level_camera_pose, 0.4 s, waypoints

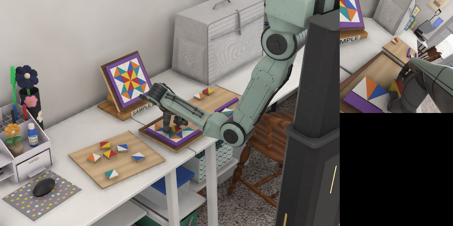R 32 1250 1895, 0 100 0, 68 0 74, 20, tips 23 29 129, 23 82 131, 8 54 76, -13 52 68. Base. Camera 1283, 0 53 85, 100 -1 0
R508813724500600500568500574020t500500500i500500500m500500500r500500500 B500500500

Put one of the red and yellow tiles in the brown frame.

R508814723500600500568500574004t501504499i501495498
